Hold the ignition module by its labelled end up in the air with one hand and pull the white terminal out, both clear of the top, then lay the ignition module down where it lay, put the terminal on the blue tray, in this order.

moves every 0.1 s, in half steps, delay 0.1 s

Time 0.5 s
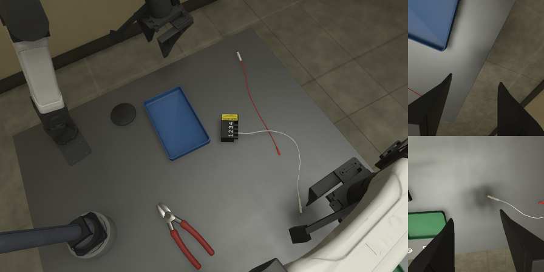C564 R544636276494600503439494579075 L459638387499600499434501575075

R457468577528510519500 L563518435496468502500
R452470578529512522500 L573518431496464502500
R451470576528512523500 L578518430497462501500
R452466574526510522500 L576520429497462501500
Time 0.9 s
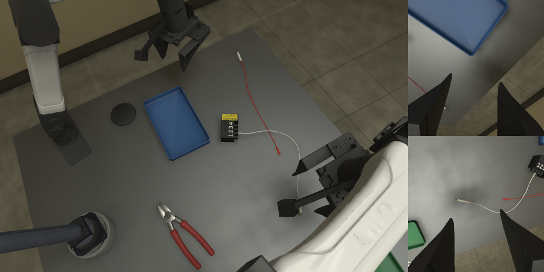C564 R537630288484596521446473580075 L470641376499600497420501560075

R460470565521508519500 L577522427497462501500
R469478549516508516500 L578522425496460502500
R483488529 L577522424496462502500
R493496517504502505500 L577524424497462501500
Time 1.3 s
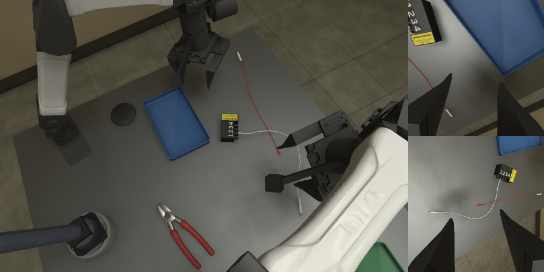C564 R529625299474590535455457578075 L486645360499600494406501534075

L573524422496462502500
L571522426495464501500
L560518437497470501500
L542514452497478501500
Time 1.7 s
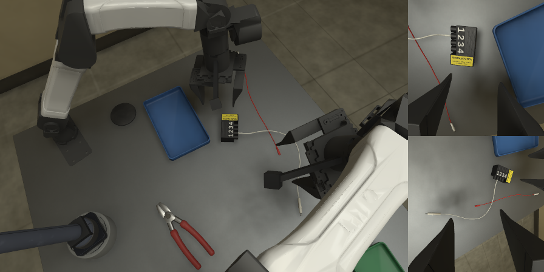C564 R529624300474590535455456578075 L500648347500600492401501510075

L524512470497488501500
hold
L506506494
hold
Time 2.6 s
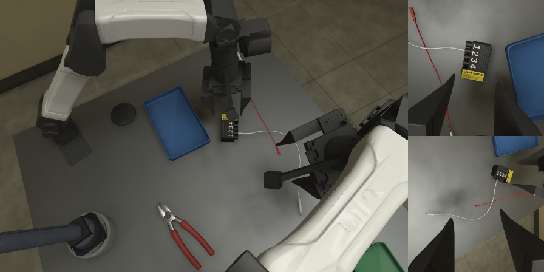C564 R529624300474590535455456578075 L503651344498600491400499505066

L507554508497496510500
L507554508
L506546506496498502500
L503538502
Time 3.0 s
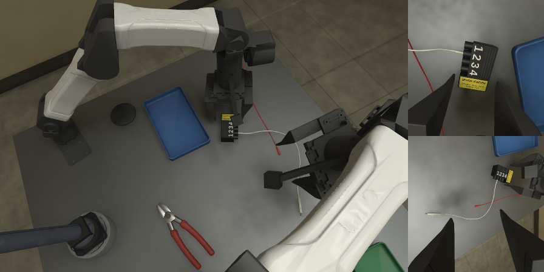C564 R529624300474590535455456578075 L504659345494599490400494504066

L497530501
L496522500
L496516500
L497510501498500503460
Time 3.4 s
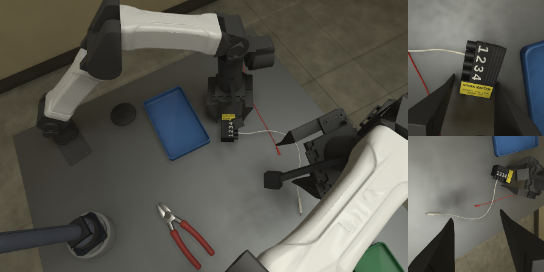C564 R529624300474590535455456578075 L504663345494599489400494503066

L497510501499500502460
L499510502499500502460
L497510501499500502460
L498508499499500502490
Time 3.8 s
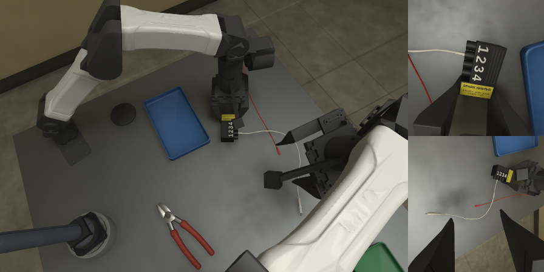C564 R529624300474590535455456578075 L504663345494599489400494503045

L499510502499500502490
L498510503499500502490
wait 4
L500498500
L500486500498500499500
L500468500496500495500
L501452494492500493500
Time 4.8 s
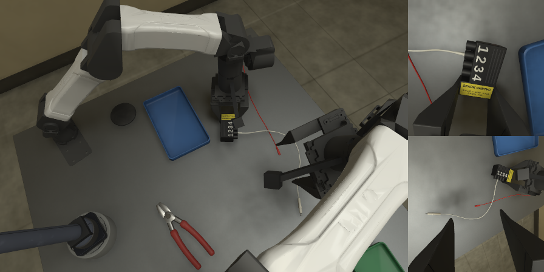C564 R529624300474590535455456578075 L504662345493599488400493503045

L504438489484500488500
L509432484475500483500
L509434480467500481500
R499500506502500504460 L504442477464502482500
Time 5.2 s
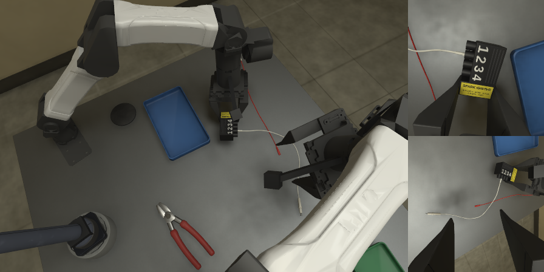C564 R529624300474590535455456578075 L504654342499597475400500504045

R494496515505502507460 L503450474462502482500
R484490528508504509460 L503456474461502484500
R476480546514508515500 L503456474461502484500
R466474566520508521500 L502454476462502485500
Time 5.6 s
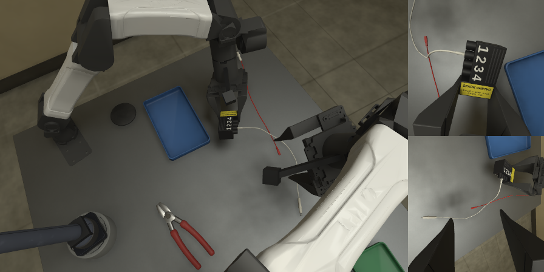C564 R527623303471587539458452577066 L505649338505589454400508504045

R462472577523510525469 L506452478463500483500
R458480580521510524500 L506450478462500482500
R461498570517508519500 L504454477462500482500
R464522558509504512500 L506454478463500483500
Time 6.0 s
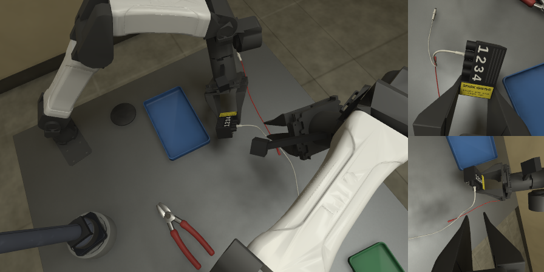C564 R519618318461575554472435570025 L505643333512573433402518502045

R471528538 L506460482471500486500
R481522524502500504500 L506468490478500490500
R490514513 L503478495
hold
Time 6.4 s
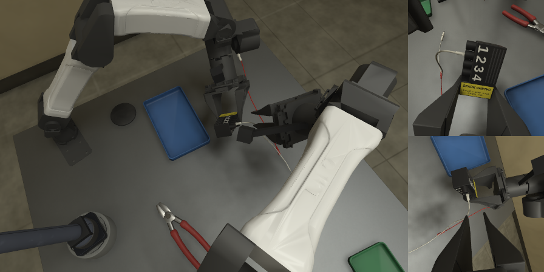C564 R515623323460573556474433569025 L506639331515563424403524500045

hold
hold
hold
hold
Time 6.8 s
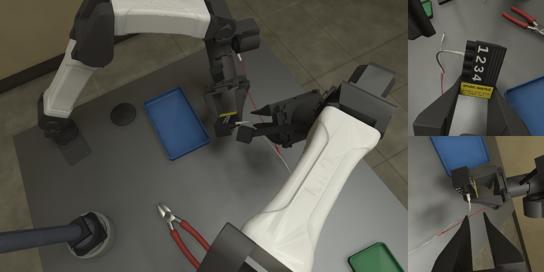C564 R515623323460573556474433569025 L506639331515563424403524500045

hold
hold
hold
hold
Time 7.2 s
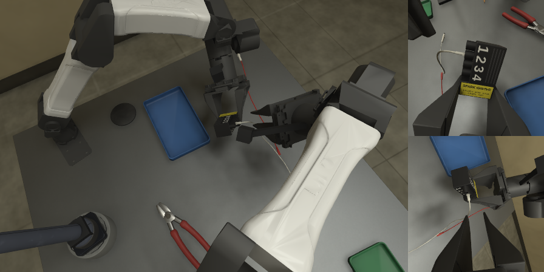C564 R515623323460573556474433569025 L506639331515563424403524500045

R490506501501498503500
R483512502501496503500
R474520501502494501500
R470522503504494500500
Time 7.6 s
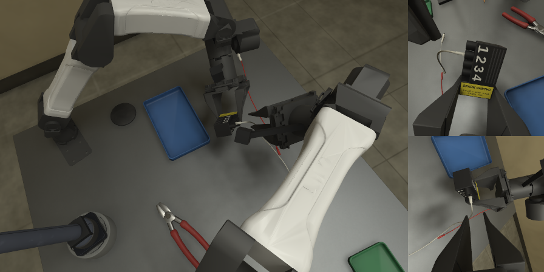C564 R513626324458573554474433569025 L506639331515563424403524500045

R471518506
R476512509505496499500
R482504511
R488500509
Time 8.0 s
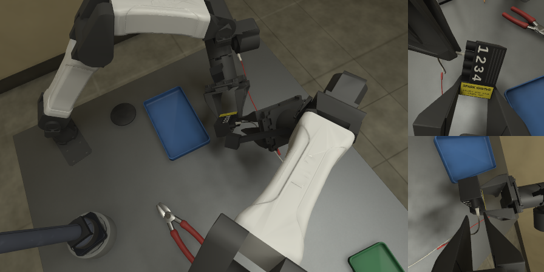C564 R509630325457572554472432568025 L506639331515563424403524500045

R493496505
hold
R496494500502500501500
hold
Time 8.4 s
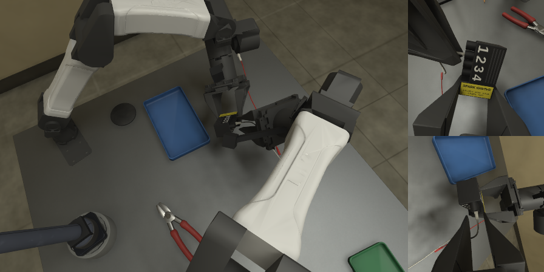C564 R508631326457572555471432567025 L506639331515563424403524500045

hold
hold
hold
hold
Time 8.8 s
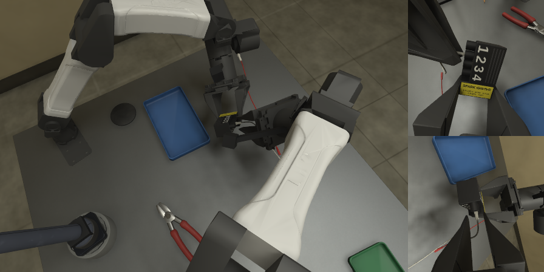C564 R508631326457572555471432567025 L506639331515563424403524500045

hold
hold
hold
hold
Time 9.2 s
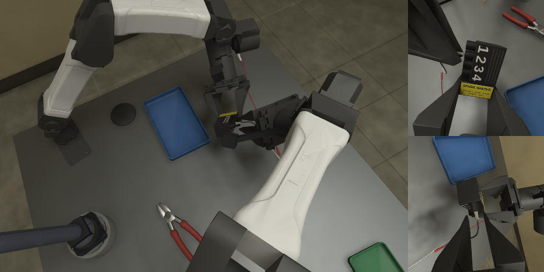C564 R508631326457572555471432567025 L506639331515563424403524500045

R496494500502500501476
hold
hold
hold
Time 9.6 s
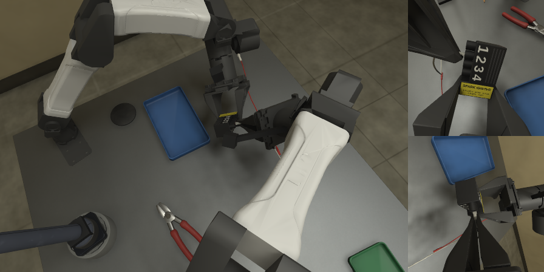C564 R508630326457571555472431567004 L506639331515563424403524500045

hold
hold
hold
hold
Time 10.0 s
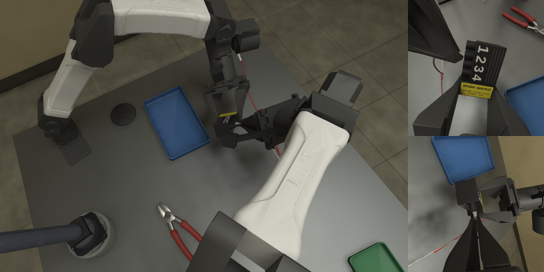C564 R508630326457571555472431567004 L506639331515563424403524500045

hold
hold
hold
hold
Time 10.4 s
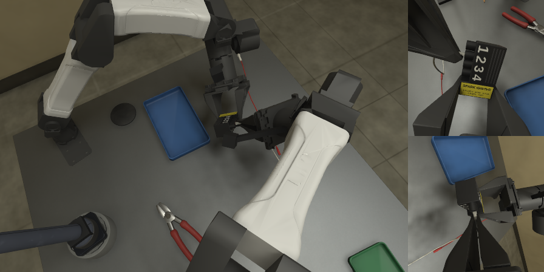C564 R508630326457571555472431567004 L506639331515563424403524500045

R512494503504504493500 L493496500497502501500
R530492508507506488500 L483504497500506504500
R546488513511510481500 L473512498502508508500
R566484518515512474500 L465520500505510512500
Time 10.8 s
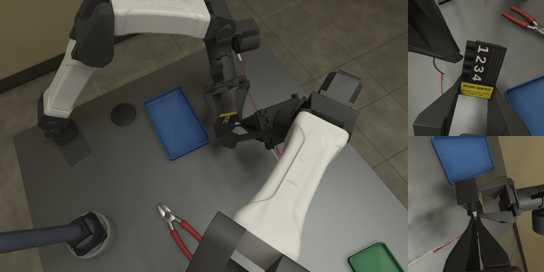C564 R509631326458572556472431567004 L505639331515563424403524501045

R582480522518516469500 L454526499507514516500
R595476523520518465500 L446530501509518517500
R605472526522520462500 L440532500510520519500
R611470528523522460500 L433536500509520521500
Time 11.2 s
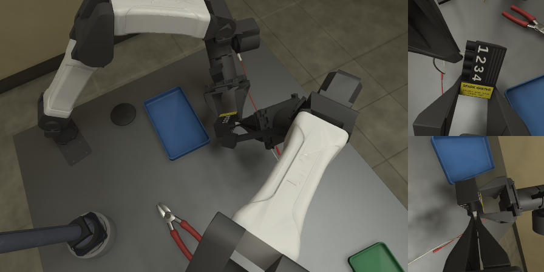C564 R510631326459572556471432567004 L505640330514564425403524502045

R619468530525522457500 L428538500509522524500
R626466530526524455500 L423540497509524524500
R634462532529526454500 L419540499510524527500
R634458532529526454500 L421536496509524528500
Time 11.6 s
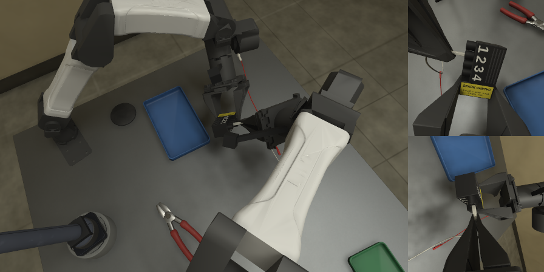C564 R514631327464573559470432566004 L502642331510567426403522506045

hold
R519472516510502483500
hold
L493500496498502503500
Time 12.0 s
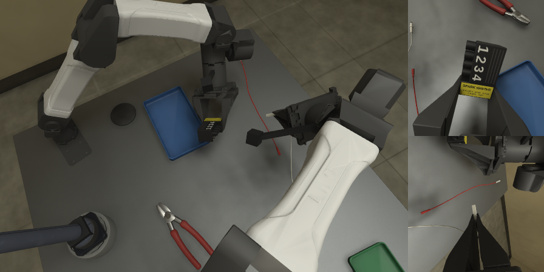C564 R527628330480571567465431563004 L495645331499569428402513514045

hold
hold
hold
hold
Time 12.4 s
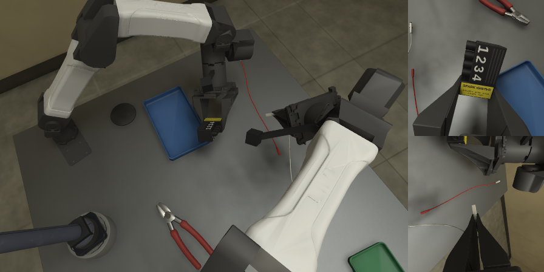C564 R527628330480571567465431563004 L495645331498569428402512514045

hold
hold
hold
hold
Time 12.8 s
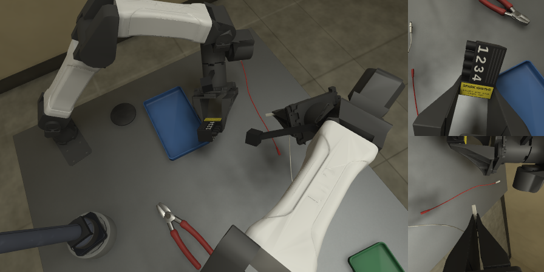C564 R527628330480571567465431563004 L495645331498569428402512514045

hold
hold
hold
hold
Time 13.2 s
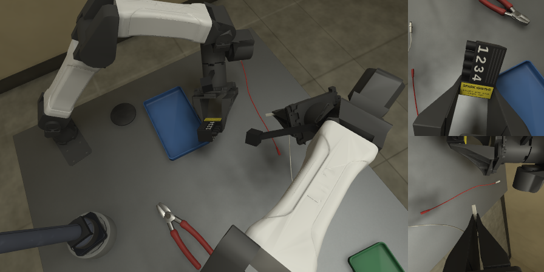C564 R527628330480571567465431563004 L495645331498569428402512514045

L495500497
L497502501505500503500
L502506504511498504500
L509508512519496504500
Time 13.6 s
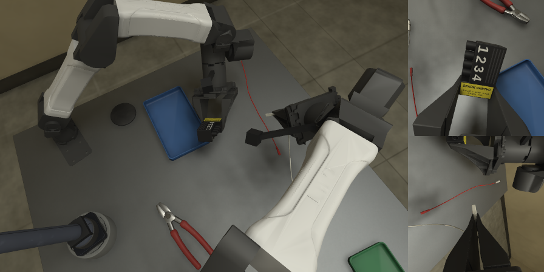C564 R527628330480571567465431563004 L495647332497572431401510514045

L515508518527496502500
L520506521534494501500
L522504522537494501500
L522500522535492500500
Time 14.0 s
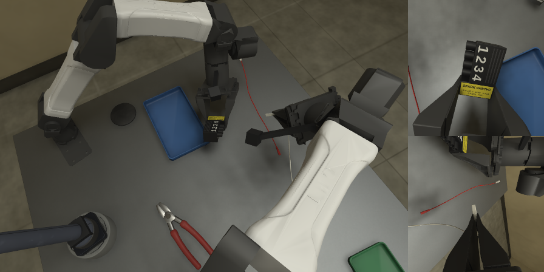C564 R527628330480571567465431563004 L497651336496585448401502512045

L524496523536492498500
L524496523536494498500
L526494522536494498500
L525500521535494500500
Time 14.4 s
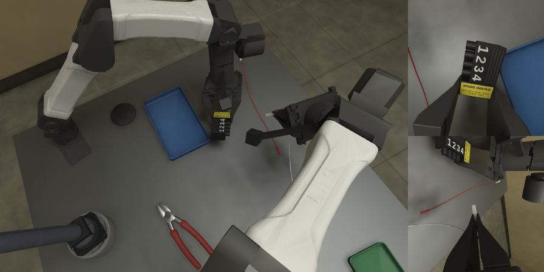C564 R527628330480571567465431563004 L501653342496595470400498508045

L521510519531494502500
L513528514523494504500
L507540508515496506500
L503544502508498507500
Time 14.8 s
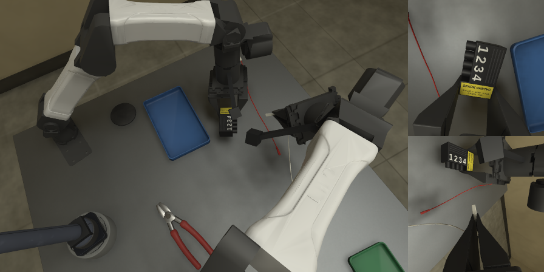C564 R527628330480571567465431563004 L504657346495599488400496503045

L501542498
L502530497499500502500
L502520497499500502531
hold
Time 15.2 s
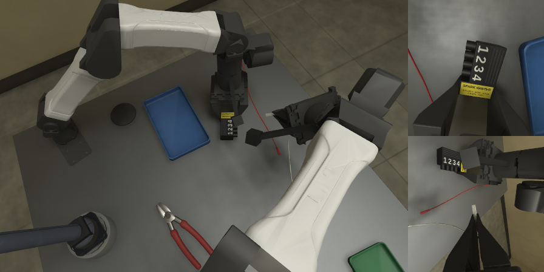C564 R527628330480571567465431563004 L504662346494599489400494503046

L501508498499500502500
hold
hold
L502506497
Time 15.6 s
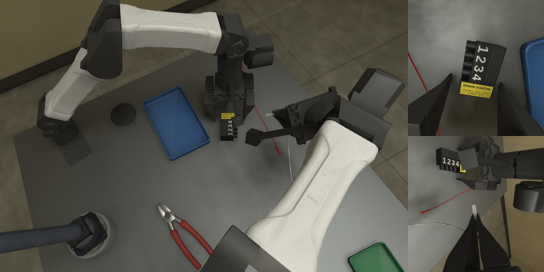C564 R527628330480571567465431563004 L504662346493599489400494503075

hold
hold
L501496498500500500500
L501484498501500498500
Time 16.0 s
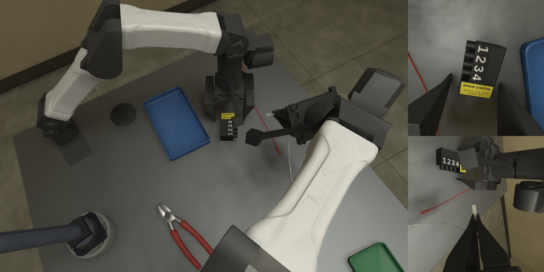C564 R527628330480571567465431563004 L504662346493599489400494503075

L496464502500500496500
R501484505 L491442511501500494500
R493488508502502497500 L479432532
R481498510497506501500 L464440558502500492500
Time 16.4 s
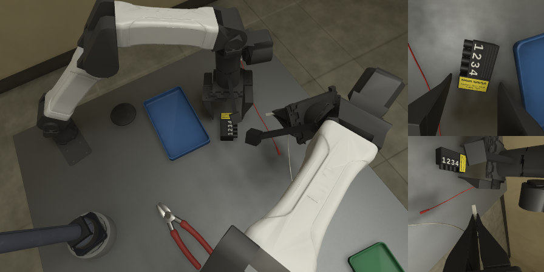C564 R527628330481571567465431563004 L502656348494599489400495504075

R458512513490512506500 L449452579
R436526514482514511500 L436464586
R423534517479516513500 L434472586
R420538518478518515500 L432472585
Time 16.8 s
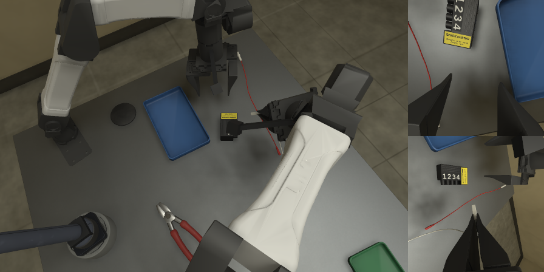C564 R516633333480577560476436573004 L491650364497599490400497503075

R416538518477520516500 L431472583501500503500
R416538518477520516500 L434472577
R416540521475520515500 L447476559502502501500
R418546522475520515500 L461482540
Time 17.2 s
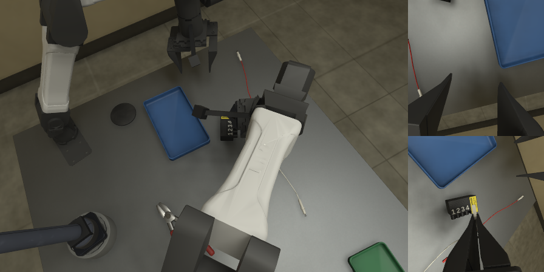C564 R499640337478584550493447585004 L480646378496599490400496503075

R416556518471518518500 L475488523
R415562515471518518500
R418560514471518518500 L492492502
R425550517475518515500
